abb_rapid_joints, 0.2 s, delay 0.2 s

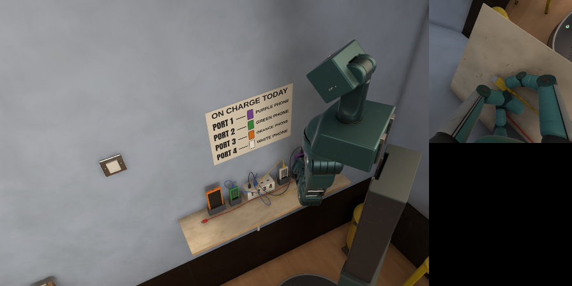R joints 59 14 64 -68 -58 -92, 194 -458 5, -21 -38 -90, 42 80 -43, 26, tips 0 29 108, 15 9 136, -15 9 136. Torso joints 817. Base. Camera -116 713 1285, 51 -57 -65, -81 -58 -12
MoveAbsJ [58.5,14.4,64.1,-68.2,-57.8,-91.8], vmax, fine, tool0;
g_MoveTo 25.9;
Set_thumb [0.0,28.6,107.8];
Set_index [15.0,8.7,136.5];
Set_middle [-15.4,8.9,136.1];
Set_torso [816.9];
Set_base [0.0,0.0,0.0];

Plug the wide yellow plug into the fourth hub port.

MoveAbsJ [58.4,13.5,67.0,-67.0,-58.7,-93.9], vmax, fine, tool0;
g_MoveTo 11.7;
Set_thumb [0.0,29.9,106.5];
Set_index [2.0,0.7,127.3];
Set_middle [-2.5,0.9,127.0];
